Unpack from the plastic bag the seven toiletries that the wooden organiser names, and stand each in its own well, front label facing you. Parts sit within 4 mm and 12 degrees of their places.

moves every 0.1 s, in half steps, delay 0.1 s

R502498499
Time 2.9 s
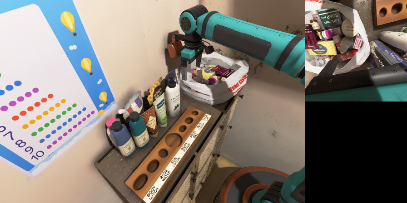C545 R528618406500600500436500423110

R506494498499496506500
R512486498502490514487
R520478496503482526500
R528472496506476536479
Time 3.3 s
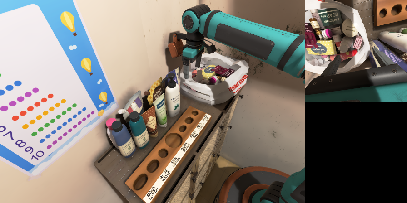C545 R529617407495600500439497421097

R532468496508472544500
R535464498513470549478
R537460499519472552500
R540456500526474550482
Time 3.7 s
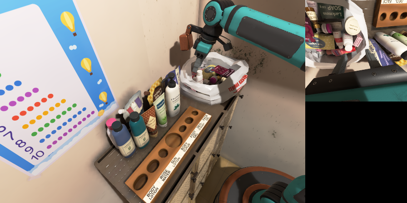C545 R534612406470595502455488412054

R539456500530476548500
R537458501534478547500
R530478501531482541500
R521504503527488532500
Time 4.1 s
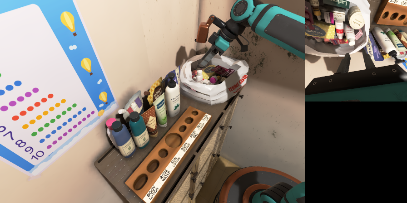C545 R541605407443581511471493404037

R511528502519492521500
R500542502
R496536501
hold
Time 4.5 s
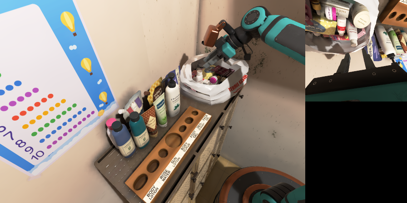C545 R542610407433573516477500403037

R500506498
hold
hold
R500498498
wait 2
R501496496
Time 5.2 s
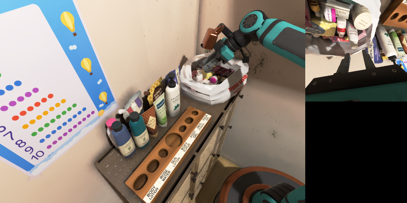C545 R542611407433573516476500403037

hold
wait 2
R500500500
R492518503500498502500
R485536507498496502500
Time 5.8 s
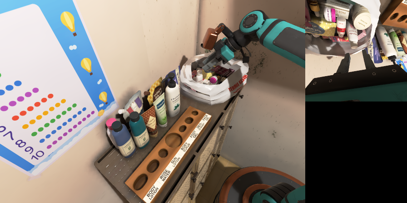C545 R542611407433573516477500403037

R479550507498494502500
R477552508
R479544505498496502500
R482536502
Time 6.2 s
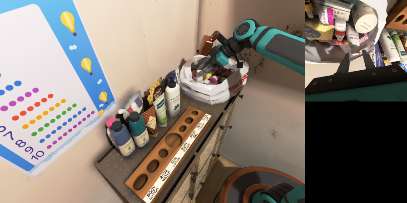C545 R538620409432572514479499402037

R490522501
R496510499
hold
hold
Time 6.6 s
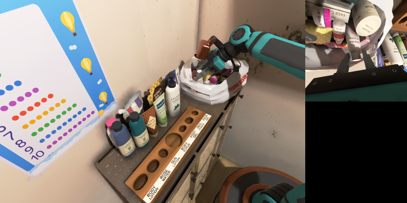C545 R536624409431572513480498402037

R500498498500500500463
hold
hold
hold
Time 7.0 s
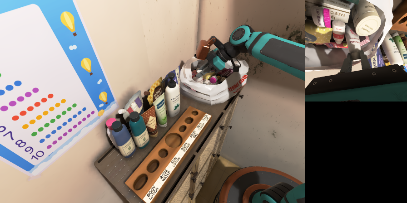C545 R536624409431572513480498402023

R502494498
R500476500
R500454500
R500436500
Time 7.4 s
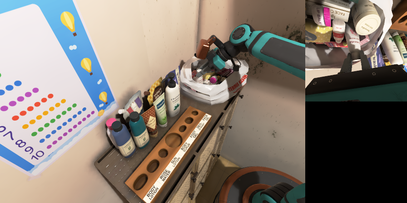C545 R536622410431572513480498402023

R502426500
R504420499
R506416497
R513410492
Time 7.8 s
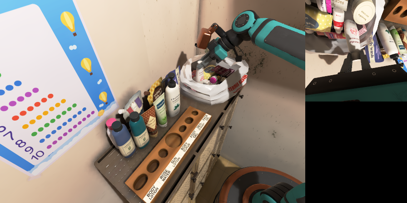C545 R536610410432572513480498402023

R519406490
R521414487
R519430490
R511456493
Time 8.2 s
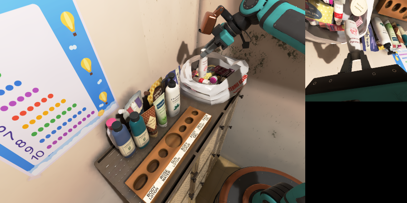C545 R539595408431572513480498402023

hold
hold
hold
R489486479502500500500
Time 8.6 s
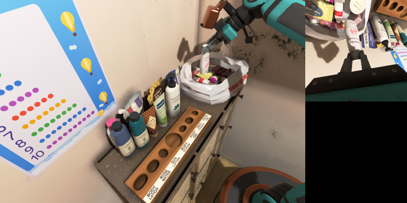C545 R540591408431572513480498402023

R474474457504500499500
R454460425508500499500
R439454401508500501500
R426458380508500501500
